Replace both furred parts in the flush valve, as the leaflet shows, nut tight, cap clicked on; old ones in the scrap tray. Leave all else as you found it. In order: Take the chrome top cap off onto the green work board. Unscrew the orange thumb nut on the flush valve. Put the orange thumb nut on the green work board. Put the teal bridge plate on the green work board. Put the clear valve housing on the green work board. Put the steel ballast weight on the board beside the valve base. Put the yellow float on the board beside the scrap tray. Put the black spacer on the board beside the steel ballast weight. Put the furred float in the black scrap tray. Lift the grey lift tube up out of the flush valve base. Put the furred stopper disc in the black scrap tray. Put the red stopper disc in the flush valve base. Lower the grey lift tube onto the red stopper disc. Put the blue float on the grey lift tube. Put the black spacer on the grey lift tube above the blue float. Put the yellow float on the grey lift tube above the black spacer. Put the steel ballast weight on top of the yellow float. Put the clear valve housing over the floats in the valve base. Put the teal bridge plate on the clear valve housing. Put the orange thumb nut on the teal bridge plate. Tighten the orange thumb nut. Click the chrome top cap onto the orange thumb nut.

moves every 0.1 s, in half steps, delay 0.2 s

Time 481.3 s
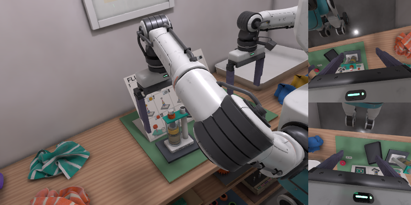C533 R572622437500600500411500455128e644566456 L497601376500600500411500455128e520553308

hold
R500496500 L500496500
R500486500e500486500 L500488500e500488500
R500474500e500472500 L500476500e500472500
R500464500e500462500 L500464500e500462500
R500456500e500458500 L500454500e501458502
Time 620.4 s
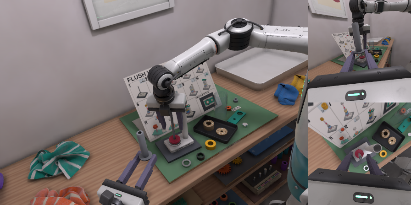C533 R498634414506597525597501476056e561557430 L477625369542500591591500458039e498594260

R500396500488504503500 L527490561
R501396502479508506500 L537488581
R501398502473510507500 L542488592
R501404502475510507500 L543488594e486510545
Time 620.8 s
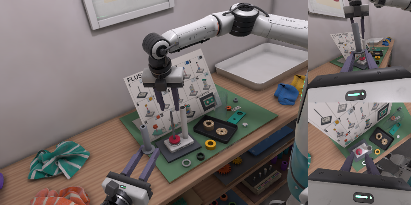C533 R498610414505598518596501473035e565547431 L482624379542500591591500458039e497596264

R501426502481506505500 L542488592e485508550
R500454500487504504500 L541488590e487508551
R498480501 L541488590
R498494501 L538488587
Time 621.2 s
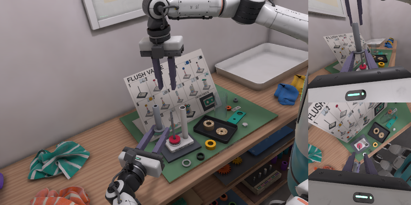C533 R498592414500600501595500468035e569541434 L491621399542500591591500458039e494598275

L529492569
L520494544
L510496520
L504498505
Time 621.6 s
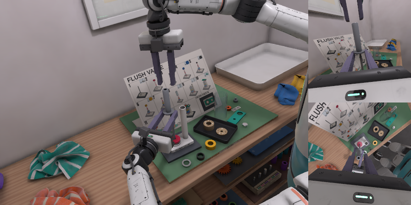C533 R498590414500600500594500467035e569541433 L499619417542500591591500458039e493600286

L500500500
hold
R500504500
R500516500
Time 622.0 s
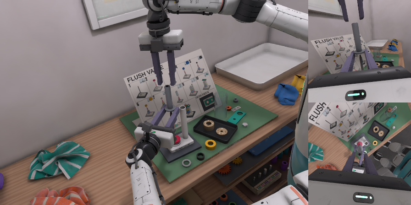C533 R498590414500600500594500467035e568541433 L500619417541500591591500459039e493600286

R500530500
R498536501
R498534501
R500522500
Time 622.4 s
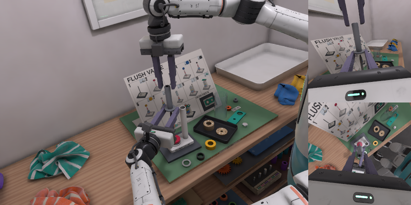C533 R498596414500600500594500467035e568544435 L500619417542500591591500458039e493600286

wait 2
R500498500500500500482
hold
R500500500
hold
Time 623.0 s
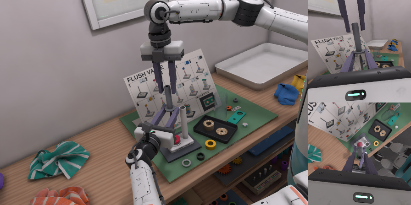C533 R498598414500600500594500467035e569545436 L500619417542500591591500458039e493600286

hold
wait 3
L500500500500500500521
hold
hold
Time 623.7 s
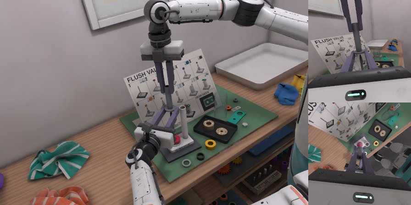C533 R498598414500600500594500467020e569545436 L500619417542500591591500458039e493600286

hold
hold
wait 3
R501506498 L494502485
R501514498 L485504467
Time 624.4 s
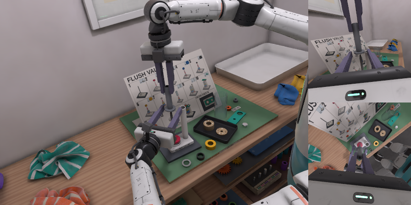C533 R498598414500600500594500467020e569545436 L500619417542500591591500458060e493600286

R501520498 L473508439
R502522499 L463512419e505486445
R500524500 L458512408
R500524500 L457512406
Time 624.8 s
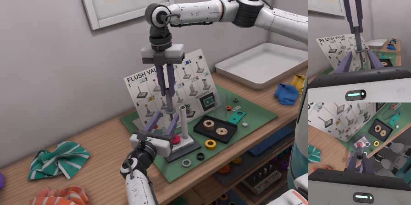C533 R498602414500600500594500467020e569547437 L494621405541500591591500459060e494599277

R500526500 L457514404
R500530500 L457514406
R500542500 L458512408
R500554500 L460512414e510486468
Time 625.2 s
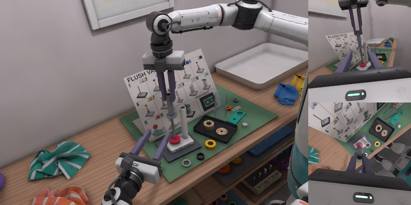C533 R498608414500600500594500467020e569549439 L484623384541500591591500459060e497596265

R500572500 L469508434e505486480
R500586500 L482506457
R500584500 L491504482
R500574500
